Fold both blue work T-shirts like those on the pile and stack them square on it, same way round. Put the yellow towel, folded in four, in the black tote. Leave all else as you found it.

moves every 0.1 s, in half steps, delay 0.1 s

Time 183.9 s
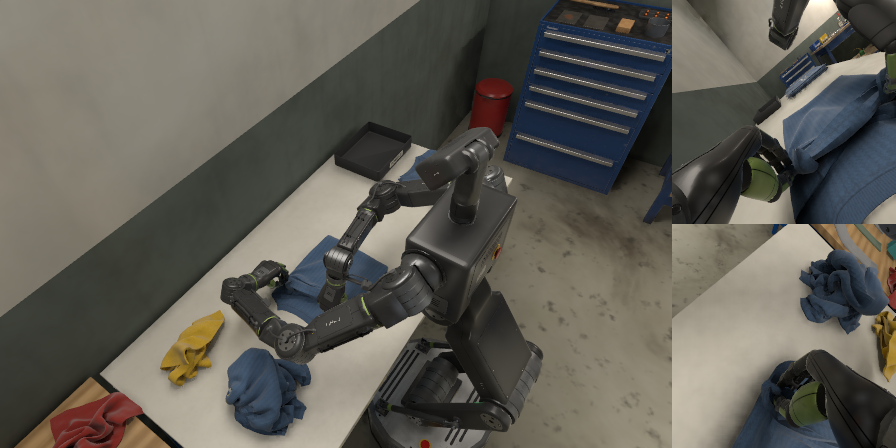C547 R490807452524592532442540429004t516540622i521558624m504560625r488556622l472558609e529753520 L441808481525591532445541427002t516459623i521441625m504442624r488446622l472444609e464761398

R499508498496500505500 L503508498497500502500
R502502499496500505500 L502504499495500504500
R502498499495500504500 L502498499495500504500
R500496497495500504500t499501500i500499500m501499500r500501500l500501500 L500496497495500504500t500498499i500502499m501501500r500498500l500498500
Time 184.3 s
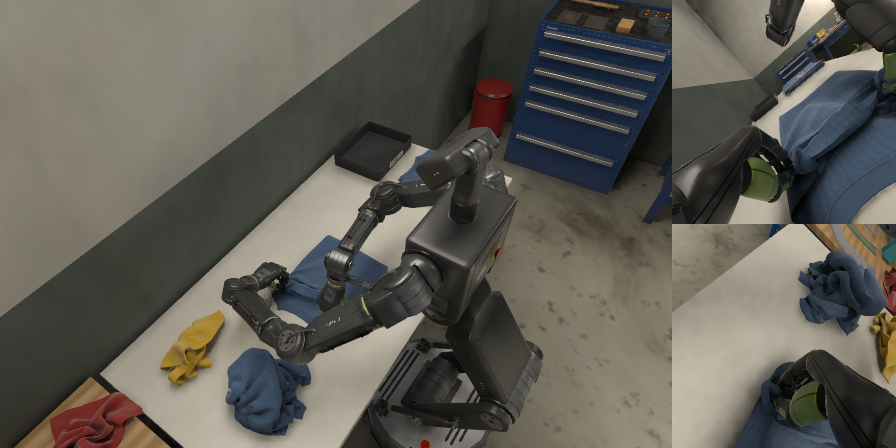C547 R489809452522593530441537428004t516540622i521558624m504560625r488556622l472558609e530754521 L441810481522593530444537426002t516459623i521441625m504442624r488446622l472444609e464761398

R500498497495500504500t499493501i500504501m500504500r500507500l500507500 L500496497495500504500t500507501i500497500m500496501r500493500l500493500
R500498497495500504500t499487502i500508501m500507500r500509500l501508500 L500496497495500504500t499513502i500493501m500492501r500491500l499489500
R500496497494500505500t499487502m500506500r500509500l500508500 L500496497494500505500t499512502r500491500l500491500
R496496491494500505500i500505500r500506500l500506500 L497496492494500505500m500495500r500493500l501494500
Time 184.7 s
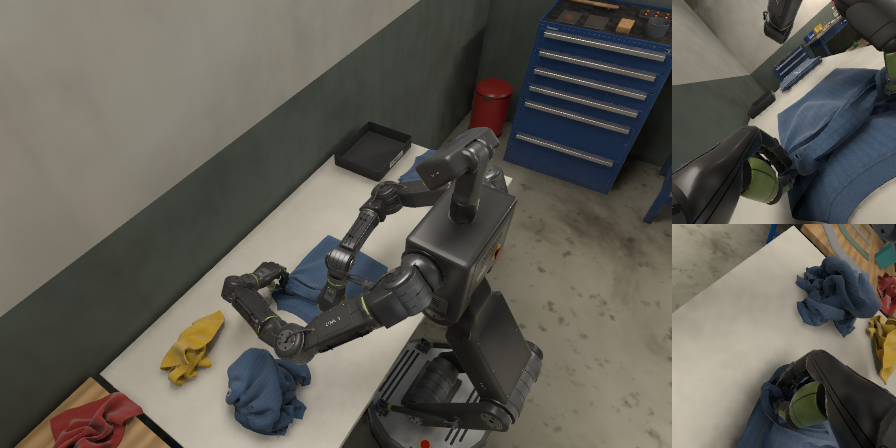C547 R488809451519594526440533427013t515535623i521562625m504563625r488562622l472563609e530755522 L440809480520594526443533425010t516464623i521439625m504439625r488440622l472438609e463760397

R490496483494500505500m500502500l500504500 L492494486495500506500t500504500i500498500l501497500
R487494480492500506500i500501500 L489494481493500508500m500499500
R487494480493500508500i500501500r500501500l500502500 L487494480492500506500i500499500m500499500r500499500
R486496481493500508500 L489494481492500506500
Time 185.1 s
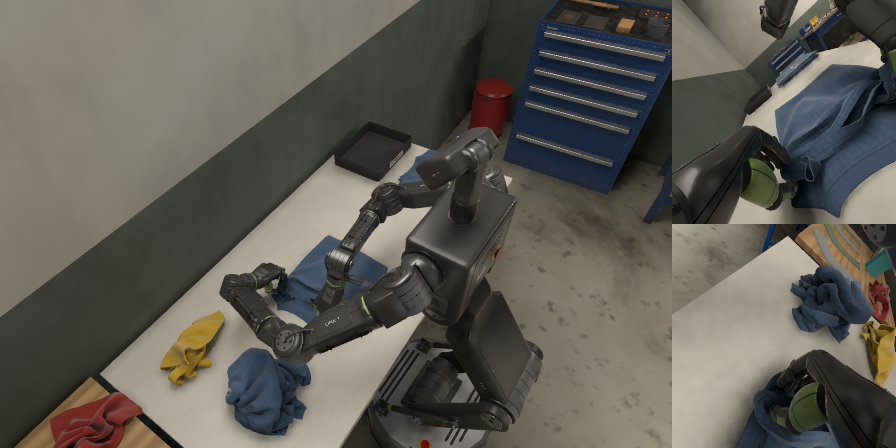C547 R486809448516596521439527425026t515526625i521567625m504567625r488568622l473569609e531756521 L438809477516596522442527423024t515472624i521434626m504434625r488433622l473431609e462758396

R487494482492500506500t500499499i500502500m500501500r500502500l500502500 L490492483492500506500t500502500i500498500m500498500r500498500l500498500
R499482496492500506500r500501500 L497482492494500505500r500499500
R511470512490500507500t500498500m500502501r500502500l500502500 L504470502495500504500t500502500i500498500m500498500r500498500l500498500
R517466520490500507500i500501500 L509464506495500504500
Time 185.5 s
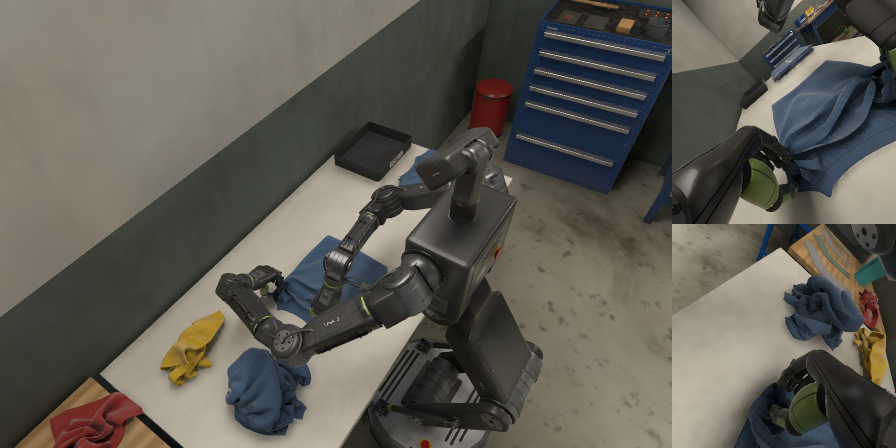C547 R483807444512598516438520424028t515526624i521568625m504568625r488569622l473571609e531757521 L435808474512598517441521422027t515474624i521432626m504432625r488432622l472430609e462756394

R517466520490500507500t500498500i500502500m500502500r500502500l500502500 L510464507494500505500t500502500i500498500m500498500r500498500l500498500
R516466518492500506500 L509464506494500505500
R514466519492500506500t500498500i500502500m500502500r500502500l500502500e512490533 L506462505495500504500t500503500i500497500m500498500r500498500l500497500e492478499
R514466519492500506500e510480537 L506464505495500504500i500498500m500498500r500498500
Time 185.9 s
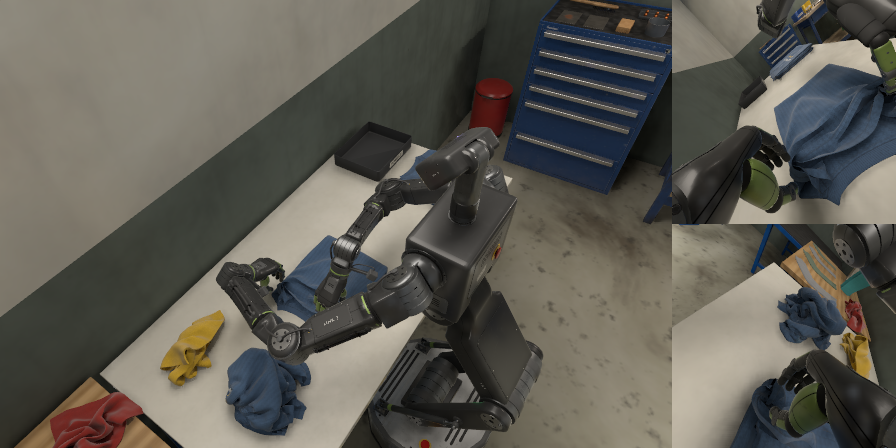C547 R486800448506599509437511423031t515524624i521570625m504570625r488571622l472573609e534757529 L436800475509599512440515421030t515476624i521430626m504430625r488430622l472428609e460753393

R516466518490500507500t500498500i500502500m500502500r500502500l500502500e512482536 L508464507495500504500t500503500i500498500m500498500r500497500l500498500
R516466518490500507500 L510464507495500504500m500498500r500498500
R516468518492500506500 L509466506495500504500l500499500
R510480510 L505478504
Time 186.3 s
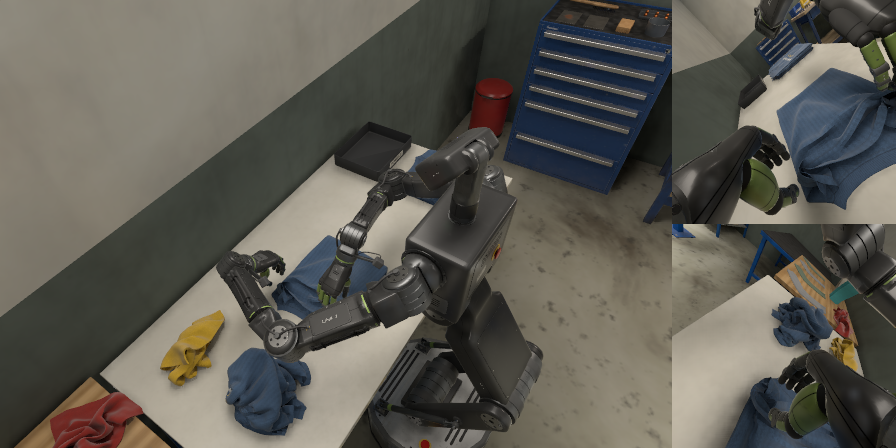C547 R488793452501600502437502422035t515522624i521572625m504572625r488573622l472575610e537754537 L437793476507599509440511421036t515478624i521428626m504428625r488427622l472426609e459749393

R505492504
L503496500
hold
hold
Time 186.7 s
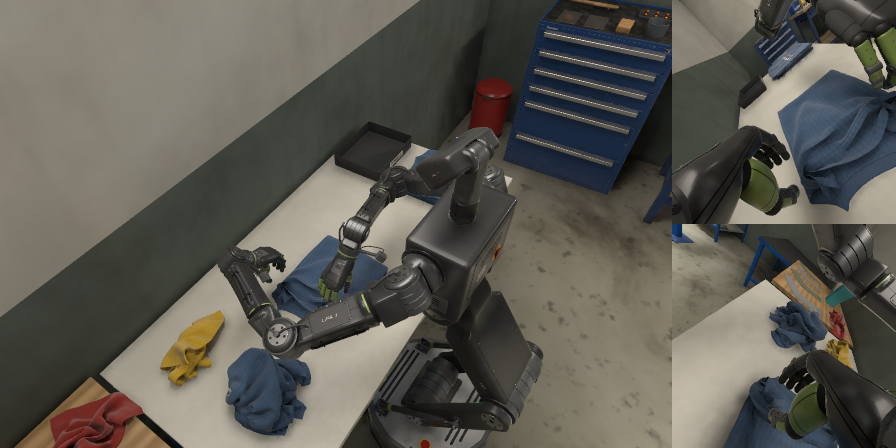C547 R489791453500600500437500422036t515521624i521573625m504573625r488573622l472575610e538753539 L438791476506600507440509420036t514479624i521428626m504427625r488427622l472425609e458748393

B498503493
B495508481
L503498498 B491513466
B487518454
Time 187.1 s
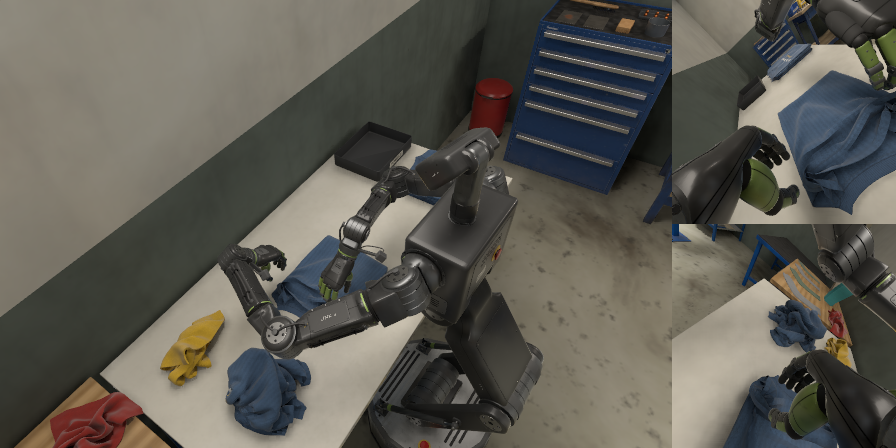C547 R489791454500600500435500424036t515521624i521573625m504573625r488573622l472575610e540753538 L438791478506600507438509422036t515479624i521428626m504427625r488427622l472425609e457748395

B484523444
B483526435
B482528429
R501500502 B481530426
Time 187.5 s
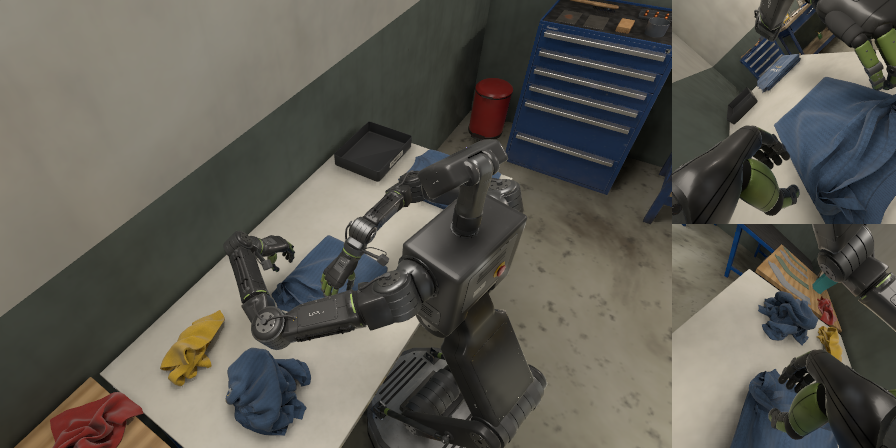C547 R491791456500600501424500436036t515521624i521573625m504573625r488573622l472575610e555753531 L445790488507600506426509433036t515479624i521428626m504427625r488427622l472425609e449748403

B480530425
B481529427
B483527432
B484524440
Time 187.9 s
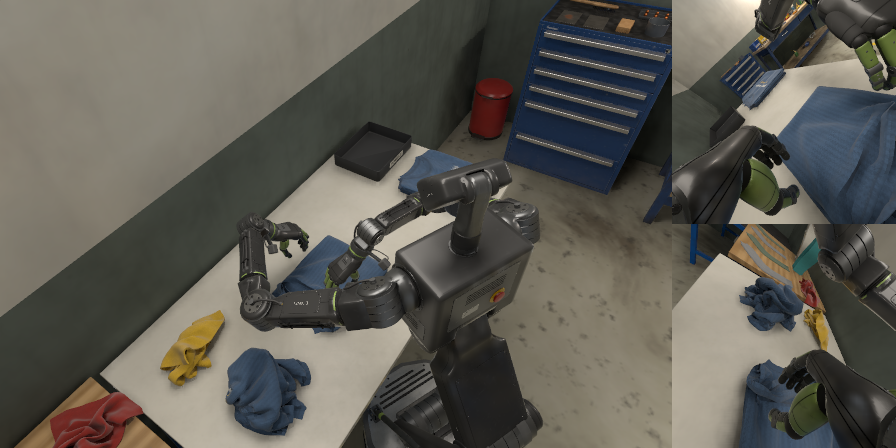C547 R493791459500600501411500454036t515521624i521573625m504573625r488573622l472575610e572753518 L455791500508600504413509451036t515479624i521428626m504427625r488427622l472425609e441748416

B486521449
B490516460
B493510474
B497504488
